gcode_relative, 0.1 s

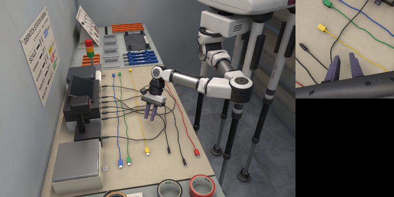R 647 71 906, 39 20 -90, 47 -88 1, 23. Base. Camera 1073 865 1649, -38 -72 -57, -88 48 -2

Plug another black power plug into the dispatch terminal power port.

G91 G1 X-6.0 Y19.8 Z-0.1 A0.0 B0.1 C4.2 S23.0
